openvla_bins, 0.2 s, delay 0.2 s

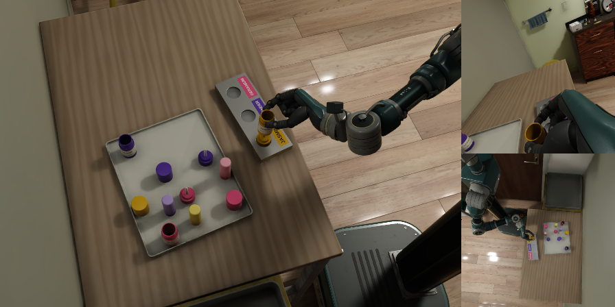R 89 -87 1112, -87 28 40, -7 -89 46, 16, tips 15 25 124, 15 67 126, 7 45 64, -10 41 58, -22 41 52. Camera 1896, 2 -46 -89

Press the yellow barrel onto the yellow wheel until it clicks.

128 132 135 128 128 128 1 128 128 128 128 128 128 128 128 128 128 128 128 128 128 128
